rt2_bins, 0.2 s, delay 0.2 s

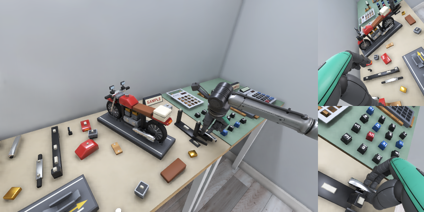R 586 -348 33, 3 22 -97, 40 -89 -19, 10, tips 15 33 125, 24 58 126, 5 58 126, -10 43 56, -22 42 51. L 468 300 293, -1 0 -100, -57 82 0, 96, tips 15 12 123, 21 -106 124, 4 -106 125, -13 -107 122, -28 -104 102. Base. Camera 217 -24 425, 81 -24 -54, -24 -97 7

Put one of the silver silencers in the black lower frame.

0 128 128 127 128 128 128 255 128 128 128 128 128 128 128 128 128 128 128 128 128 128 128 128 128 128 128 128 128 0 128 128 128 128 128 128 128 128 128 128 128 128 128 128 128 128 128 128
